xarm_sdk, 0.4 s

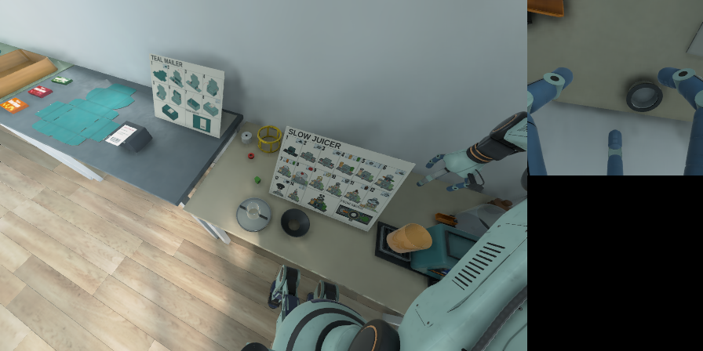R 514 -312 905, 7 2 -100, 47 88 5, 100, tips 0 -58 147, 50 29 146, -50 29 147. Base. Camera 42 224 1462, 52 12 -85, 23 -97 0
arm.set_servo_cartesian([513.8, -312.1, 905.3, 177.3, 3.1, 151.7])
arm.set_gripper_position(597)
arm.move_thumb(0.0, -57.8, 146.9)
arm.move_index(50.2, 29.0, 146.5)
arm.move_middle(-50.2, 29.0, 146.6)
base.move(0.0, 0.0, 0.0)

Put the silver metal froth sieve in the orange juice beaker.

arm.set_servo_cartesian([513.8, -310.9, 905.8, 177.3, 3.2, 151.7])
arm.set_gripper_position(598)
arm.move_thumb(0.0, -57.9, 146.9)
arm.move_index(50.1, 29.6, 146.4)
arm.move_middle(-50.6, 29.1, 146.6)
base.move(0.5, -28.7, 4.3)
